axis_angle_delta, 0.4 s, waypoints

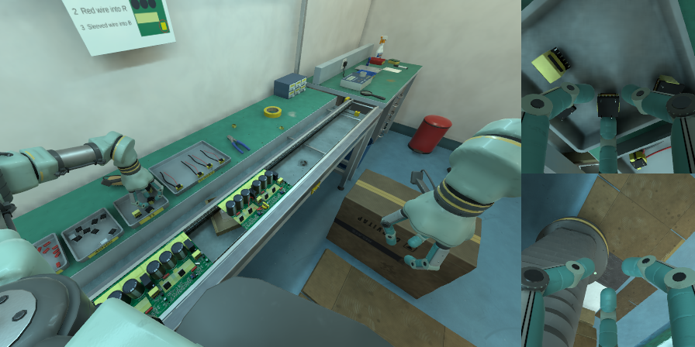R 423 -161 280, 0 0 -100, -25 -97 0, 32, tips 0 -24 146, 21 12 146, -21 12 147. L 411 606 94, 0 0 -100, 37 93 0, 32, tips 0 24 147, 21 -12 147, -21 -12 147. Base. Head 22 42. Camera 135 46 671, 67 27 -69, 38 -93 0

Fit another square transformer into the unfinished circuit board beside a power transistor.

right rotation: -0.81 0.42 -0.42 0.1; gripper: 3.2; thumb: 0.0 0.0 0.0; index: 0.0 0.0 0.0; middle: 0.0 0.0 0.0
left position: 0.0 0.0 -0.1; rotation: 0.93 -0.12 -0.34 0.1; gripper: 2.3; thumb: 0.0 -0.5 0.0; index: -0.4 0.3 0.0; middle: 0.5 0.2 0.0
base: 0.0 0.0 0.0
head: -0.1 0.0
